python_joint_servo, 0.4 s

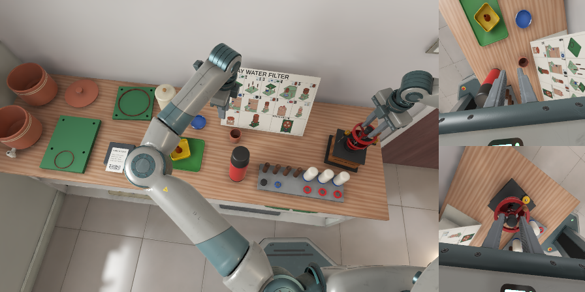R joints 103 37 -96 105 101 -89 139, 589 -176 937, 0 0 -100, -96 -30 0, 34. L joints 102 50 -85 91 98 -103 -68, 632 356 1000, 0 0 -100, 94 -33 0, 25. Torso joints 600. Base. Camera 140 375 1827, 40 0 -92, -1 -100 0
right.servo_j([1.806, 0.649, -1.678, 1.825, 1.759, -1.559, 2.434])
right.gripper.move(0.034)
left.servo_j([1.773, 0.878, -1.486, 1.585, 1.704, -1.806, -1.184])
left.gripper.move(0.025)
torso.move(0.600)
base.move(0.000, 0.000, 0.000)

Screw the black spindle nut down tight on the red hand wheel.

right.servo_j([1.766, 0.651, -1.622, 1.825, 1.734, -1.598, 1.444])
